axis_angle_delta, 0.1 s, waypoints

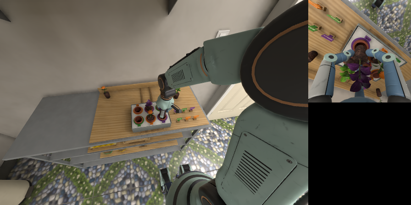R 377 87 135, 5 1 -100, -8 100 1, 34, tips 0 -23 147, 22 13 147, -24 13 146. Base. Camera 47 198 668, 60 -10 -79, -16 -99 0

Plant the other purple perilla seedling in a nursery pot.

position: 0.0 -0.1 -3.2; rotation: -0.20 0.98 0.03 0.1; gripper: 1.9; thumb: 0.0 0.9 -0.3; index: -1.1 -0.8 -0.5; middle: 0.9 -0.6 -0.4
base: 0.0 0.0 0.0
